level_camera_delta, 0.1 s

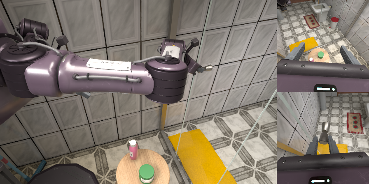R 268 569 750, 70 59 40, 48 2 -88, 27. L -159 458 520, 81 56 -18, -22 0 -98, 98. Camera 1530, -1 69 72, 100 1 0

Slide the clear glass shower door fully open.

R519511442496507505490 L501500499500500500500
